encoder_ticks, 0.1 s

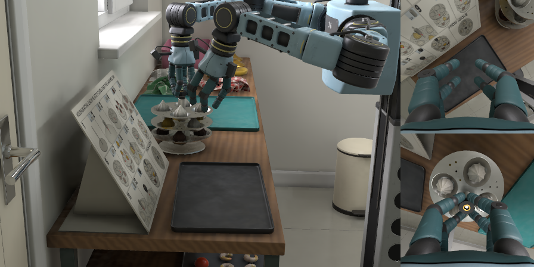R joints 100 4 -99 60 103 -88 120, 540 10 175, 0 0 -100, 42 -91 0, 1, tips 19 -11 131, 19 7 130, -19 10 131, -19 -9 130. L joints 84 81 -71 117 -85 82 -89, 459 309 221, 28 -20 -94, -57 -82 0, 26, tips 19 21 131, 19 -21 131, -19 -21 131, -19 21 131. Torso joints 650. Base. Camera 405 1661 564, 5 -95 -30, -100 -5 1
3188,2089,919,2729,3221,1050,3419,1,19,-11,131,19,7,130,-19,10,131,-19,-9,130,3009,2973,1241,3381,1081,2986,1040,26,19,21,131,19,-21,131,-19,-21,131,-19,21,131,650,0,0,2048

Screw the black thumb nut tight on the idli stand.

3188,2089,919,2729,3222,1049,3419,10,18,-16,131,19,15,131,-19,15,131,-19,-15,131,3009,2973,1241,3382,1081,2987,1040,26,19,21,131,19,-21,131,-19,-21,131,-19,21,131,650,0,0,2048
